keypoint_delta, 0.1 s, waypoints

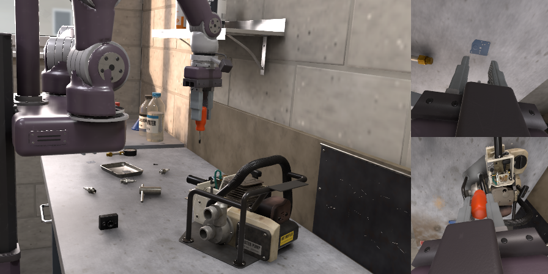R -1 181 1173, 0 100 0, 67 0 74, 25. L -448 453 1819, 0 100 -1, -79 -1 -62, 36. Base. Camera 1394, 1 20 98, 100 -5 0

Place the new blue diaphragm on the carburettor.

R500500500518500518484500481 L500501500500501500500501501 B500500500
